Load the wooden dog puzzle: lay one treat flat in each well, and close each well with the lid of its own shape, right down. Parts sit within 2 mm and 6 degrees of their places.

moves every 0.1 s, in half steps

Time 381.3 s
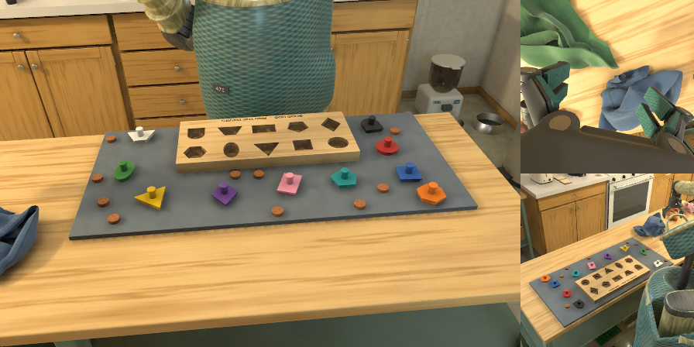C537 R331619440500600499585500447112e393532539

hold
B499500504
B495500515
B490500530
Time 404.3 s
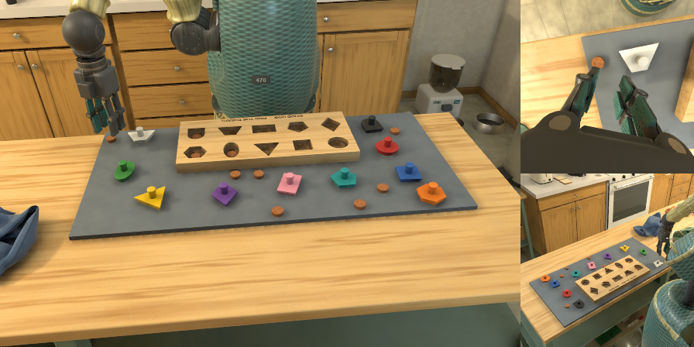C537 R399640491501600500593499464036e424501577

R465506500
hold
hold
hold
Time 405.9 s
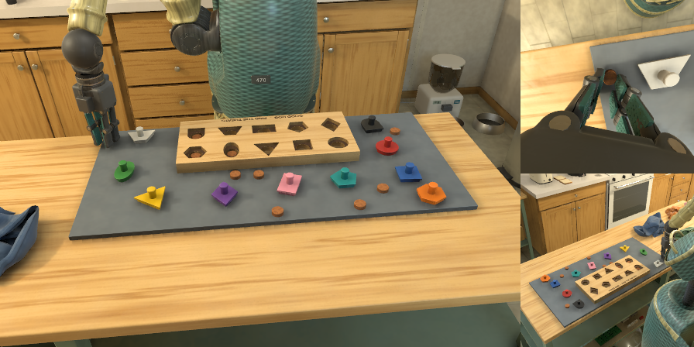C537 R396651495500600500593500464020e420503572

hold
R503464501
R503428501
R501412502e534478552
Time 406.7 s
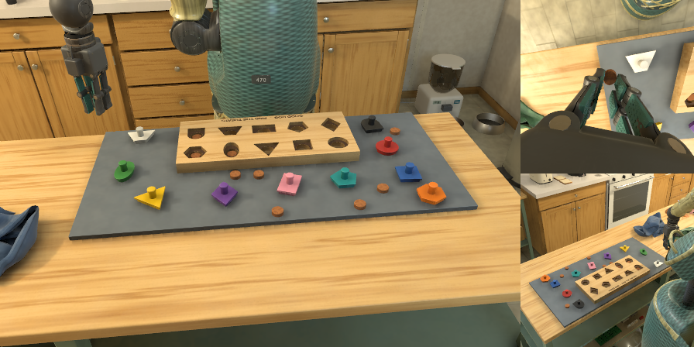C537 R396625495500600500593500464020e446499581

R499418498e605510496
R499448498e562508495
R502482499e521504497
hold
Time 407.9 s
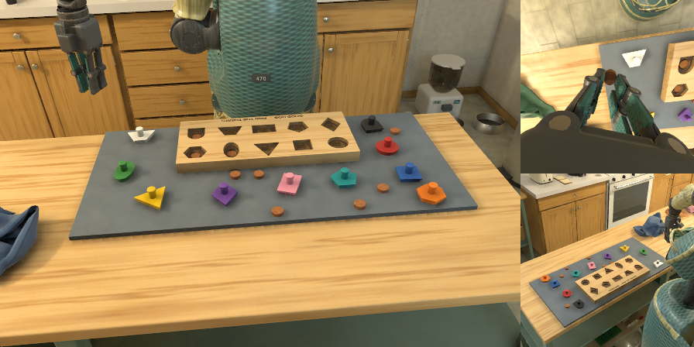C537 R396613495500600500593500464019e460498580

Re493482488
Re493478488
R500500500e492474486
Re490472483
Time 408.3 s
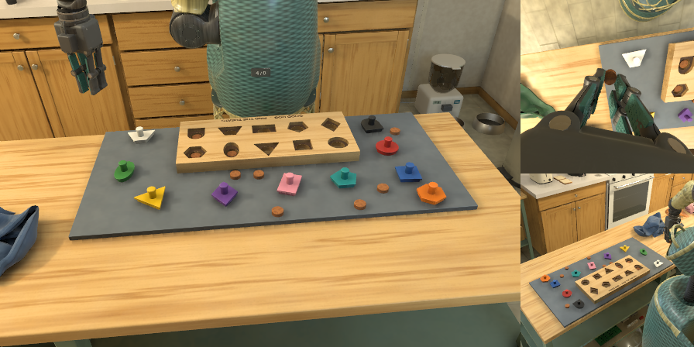C537 R396614495500600500593500464019e459494577

Re489470481
Re489468478
Re488466477
Re487464478
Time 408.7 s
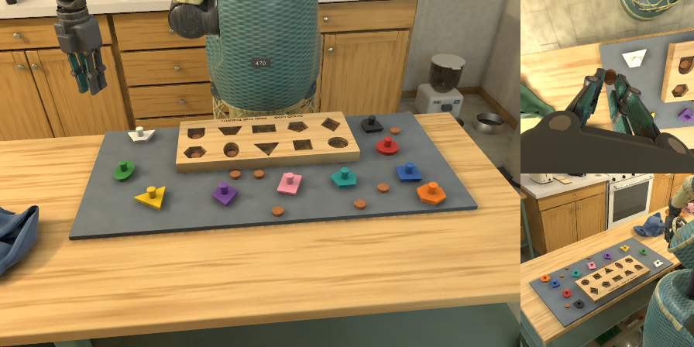C537 R396614495500600500593500464019e456487573

Re486464476
Re485464474
Re485464474
Re485464474
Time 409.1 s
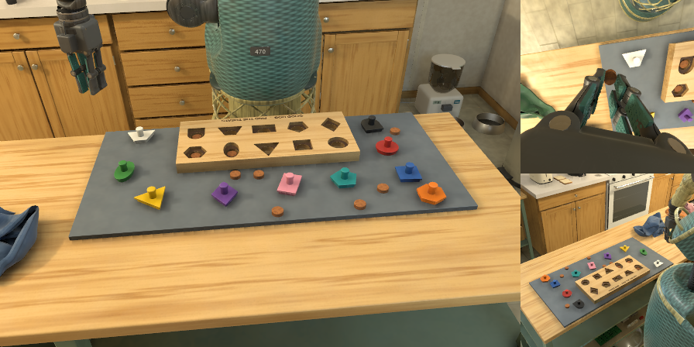C537 R396614495500600500593500464019e453479568

Re483466475
Re483468475
R501500502e483468475
Re482468474
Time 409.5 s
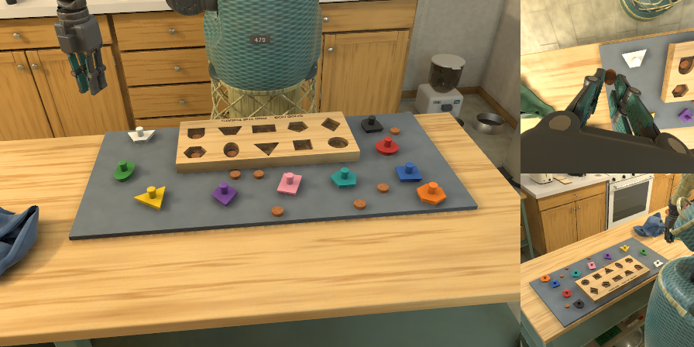C537 R396614495500600500593500464019e450472562

Re482468474
Re482470474
Re482472474
Re484474477
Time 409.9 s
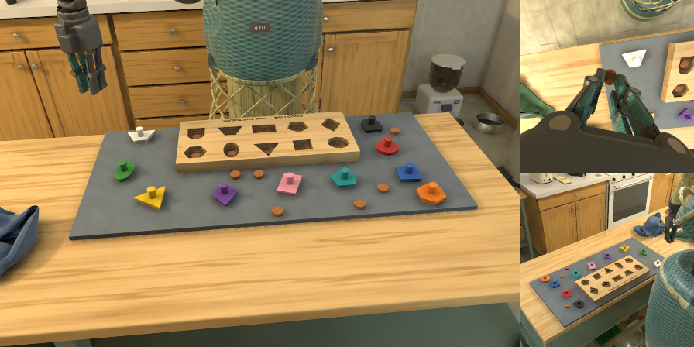C537 R396614495500600500593500464019e446465556

R501498502e486480480
Re489484486
Re490486487
hold
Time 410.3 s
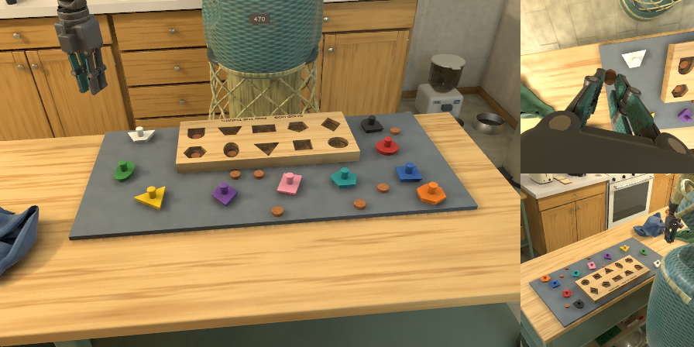C537 R396614495500600500593500464019e443461553

R502496499e493492492
Re496492493
hold
hold
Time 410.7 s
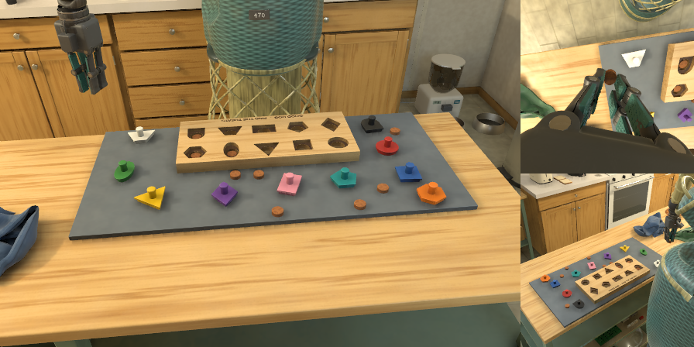C537 R396613495500600500593500464019e442460551

R500500500
hold
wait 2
R500498500e478496511
Re452492522
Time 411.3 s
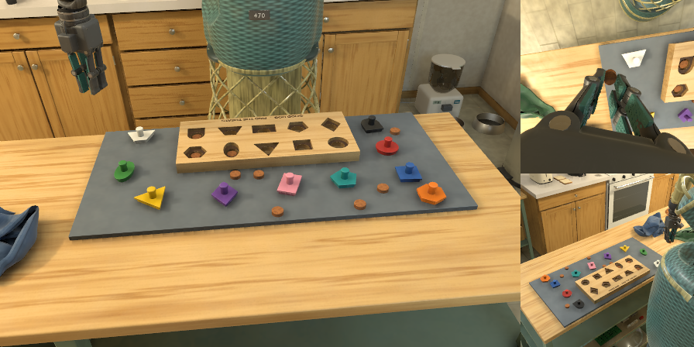C537 R396614495500600500593500464019e440460552

Re438490525
Re437492526
Re437494526
Re437498526
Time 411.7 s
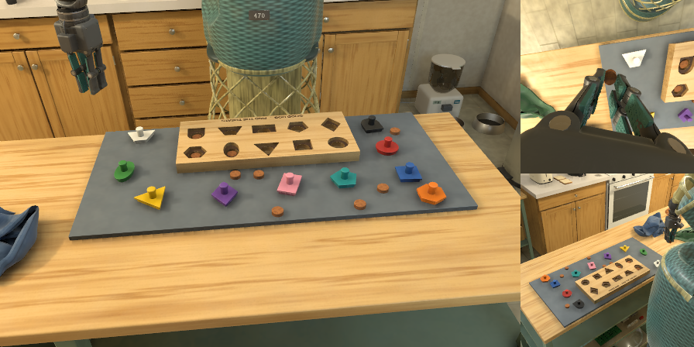C537 R396614495500600500593500464019e427458558

Re437500524
Re437502524
Re437504524
Re436506525
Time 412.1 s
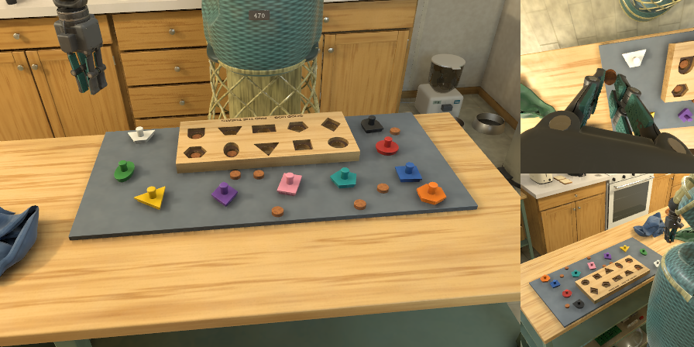C537 R396614495500600500593500464019e414458563

Re436508525
R504500500e446510519
R522504498e480506502
R547510497e516502484
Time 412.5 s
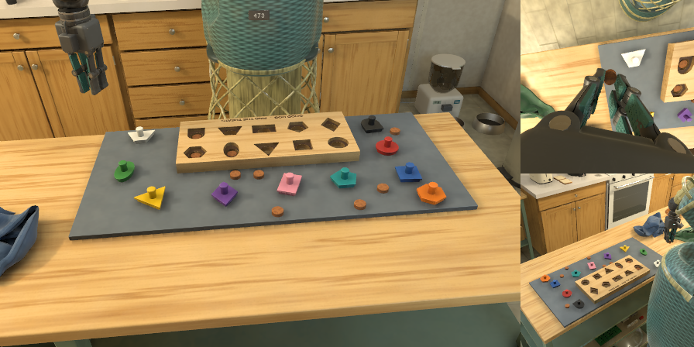C537 R398614495500600500593500464019e404460566

R581520496e545500466
R605528496
R611532494
R609530495
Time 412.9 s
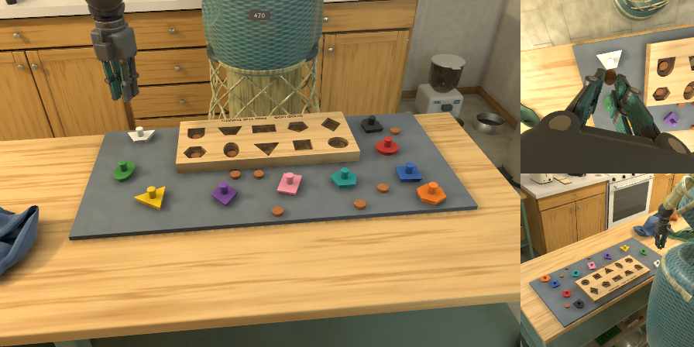C537 R418619494499600500593501464019e417460557

R609532495
R608532493e562514456
R611534494e558518456
R611536494
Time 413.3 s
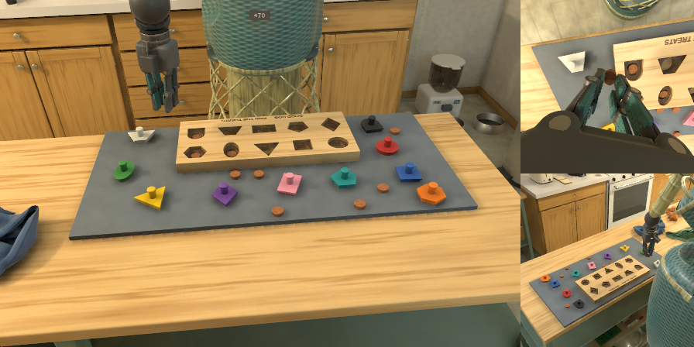C537 R441627493499600500593501464019e433462547

R608536493
R608538493
R606542495
R595544495
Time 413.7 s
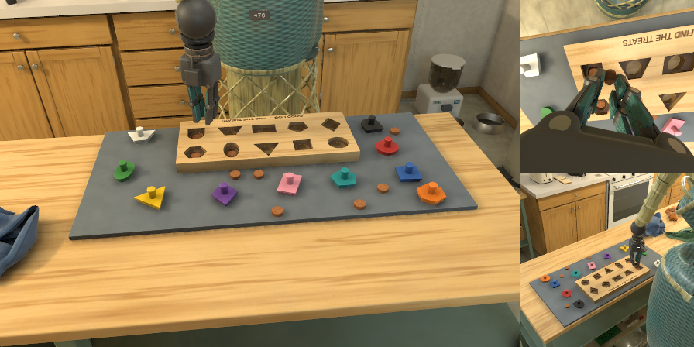C537 R464635491499600500593501464019e451468539

R568538497
R540528497
R516516500
hold
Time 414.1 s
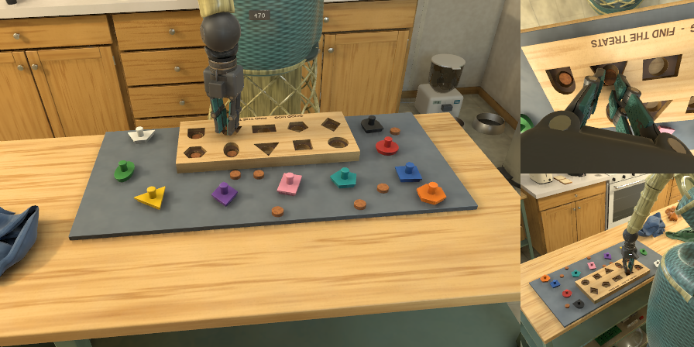C537 R474642491499600500593501464019e460473534

hold
R500498500
hold
hold
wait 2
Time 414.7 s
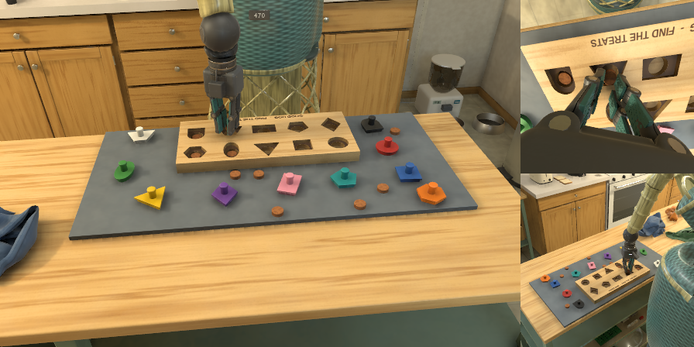C537 R474641491500600500593500464019e459473534

R498508501
R498516501
R500514500
R500506500500500500512
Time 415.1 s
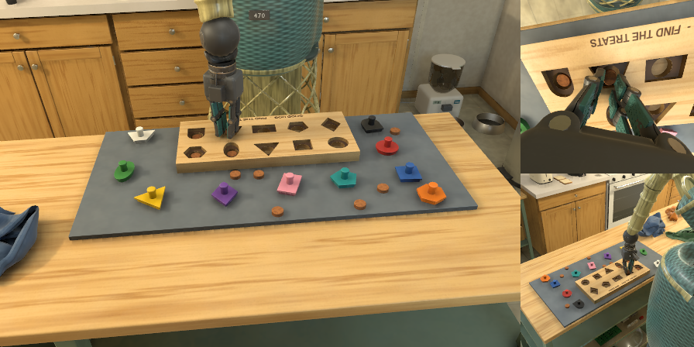C537 R474644491500600500593500464020e460474532

hold
hold
hold
hold
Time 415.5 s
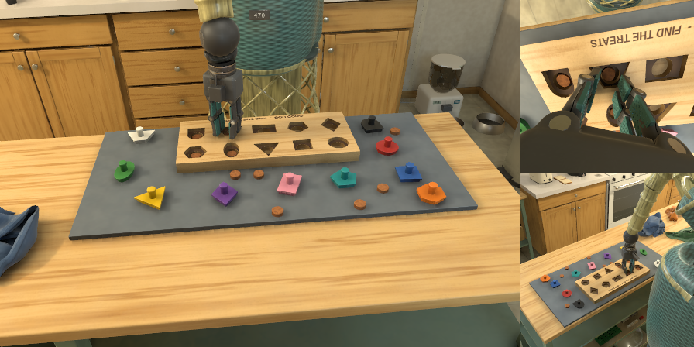C537 R474644491500600500593500464031e460474532

hold
R501482490
R502466473
R504460441
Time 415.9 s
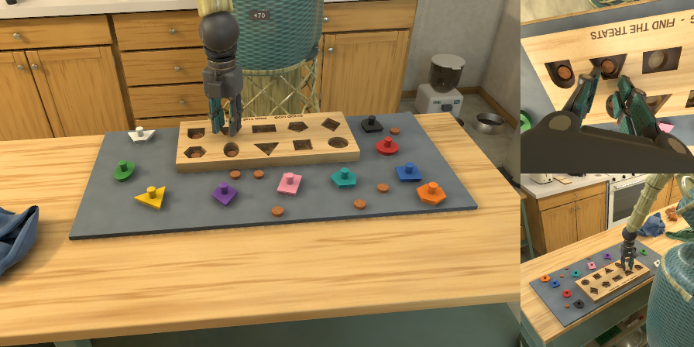C537 R474639487500600500593500464031e459473533

R507466410500500500505
R508478388e479524468
R508492385
R507504384
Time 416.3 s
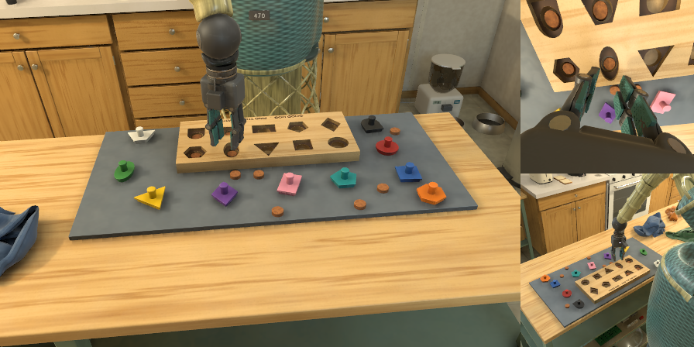C537 R476635463500600501593500464036e455477528

R506516394
R505526422
R503528451
R502518480
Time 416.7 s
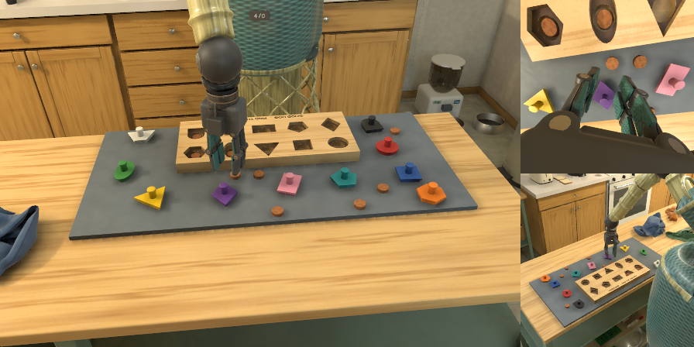C537 R477640448500600501593500464036e455486518

hold
hold
hold
hold
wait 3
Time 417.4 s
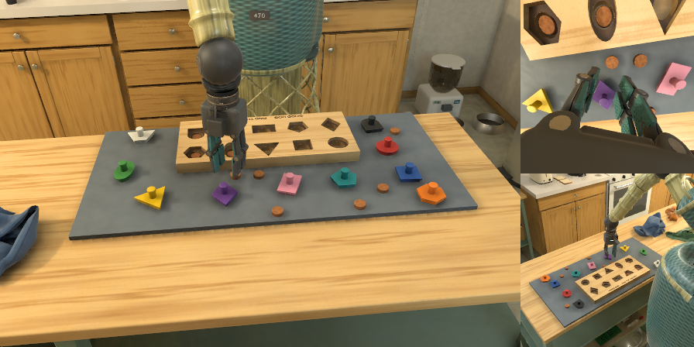C537 R477640448500600500593500464036e455487517

hold
R505530516
R509558527
R509554523
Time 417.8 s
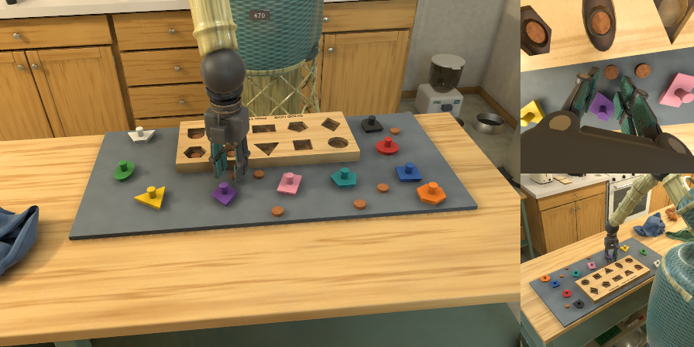C537 R478648452500600500593500464036e457490515

R505528509
R500510504
R499502503
hold
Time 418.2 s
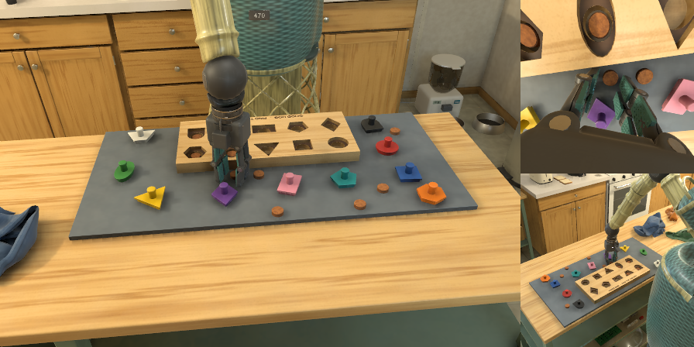C537 R478651452500600500593500464036e459492514

R500500500500502500482
hold
R501498502500500500500
hold
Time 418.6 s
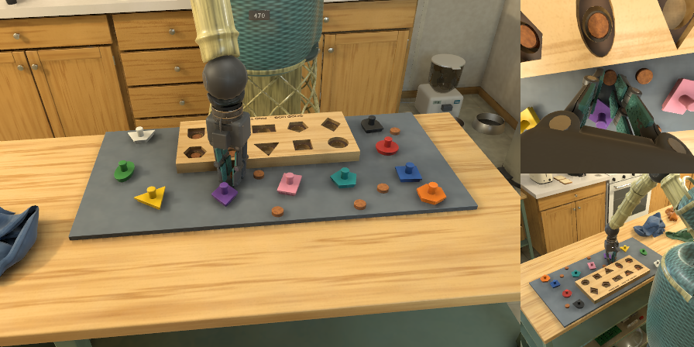C537 R478651453500600500593500463021e459492514

R500500500
hold
R500500500
hold
hold
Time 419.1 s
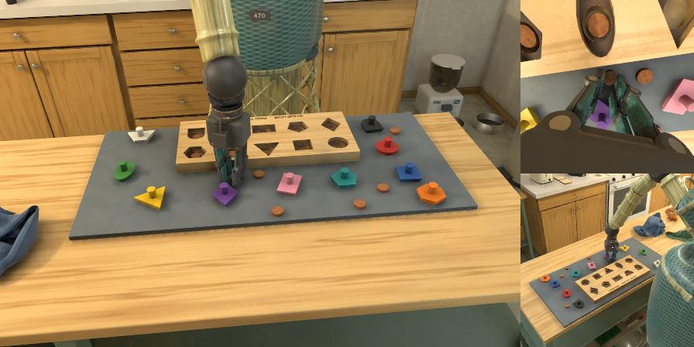C537 R478651452500600500593500463020e459492514

R500478500
R501454502
R505428513
R516420530500498500500
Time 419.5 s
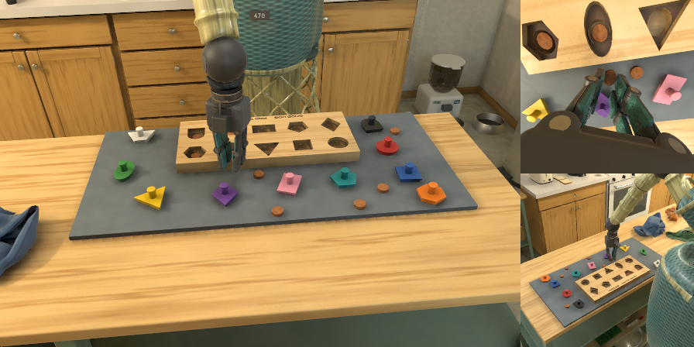C537 R479640454500600500593500464020e458486519

R529442560500490500500
R542478589502480499500
R549502601502476499500e520470537
R548510604501476502500e527476533
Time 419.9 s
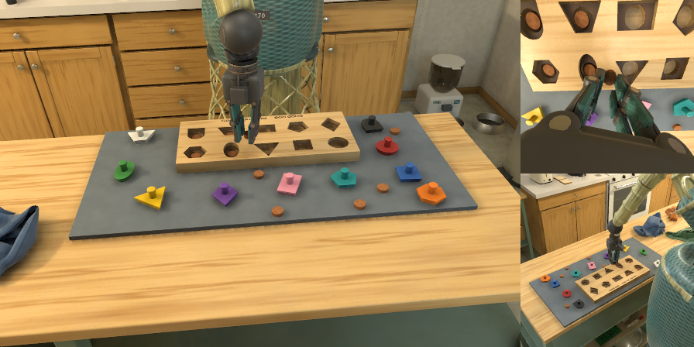C537 R488635473500600500597500477020e461476530

R548516604501476502500e534484529
R547524598502478499500e537492522
R534530573502482499500e533502508
R521532543502488499500
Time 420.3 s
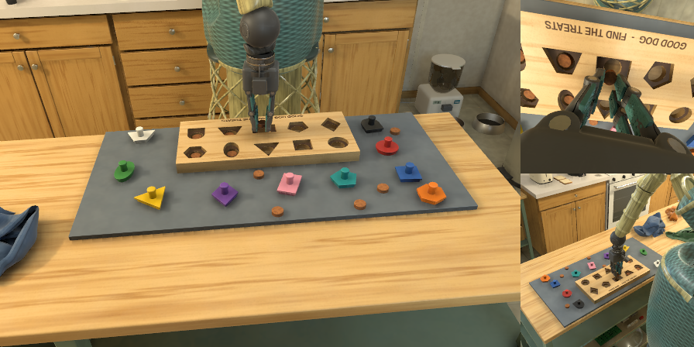C537 R496640491500600500600500492020e469474535

R509520518
R502508508
hold
hold
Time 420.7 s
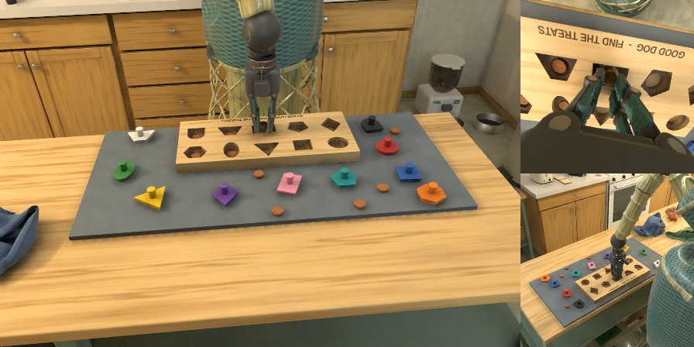C537 R497642492500600500600500493020e471475534

R500506500
R500514500
hold
R500502500500500500511
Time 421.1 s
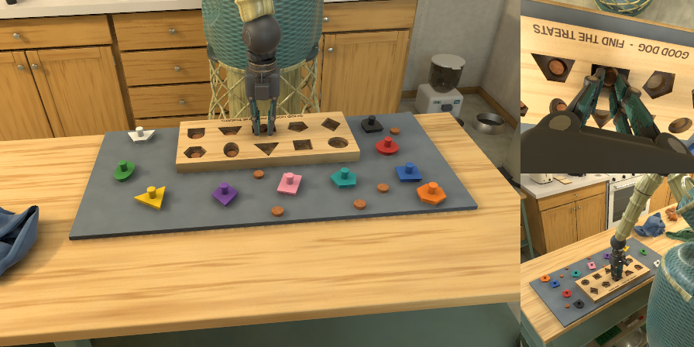C537 R497644492500600500600500493020e471476533

hold
hold
hold
hold
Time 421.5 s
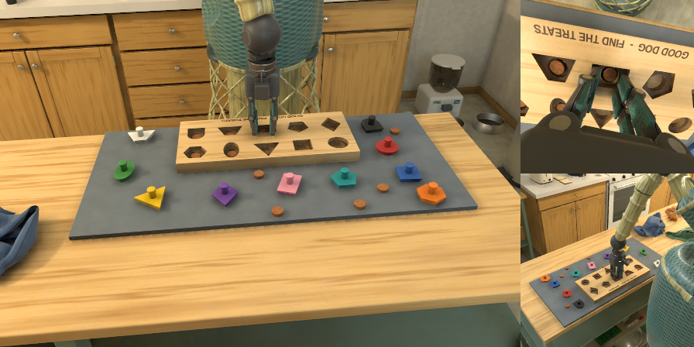C537 R497644492500600500600500493031e471476533

hold
R498480489
R498462473
R495462438
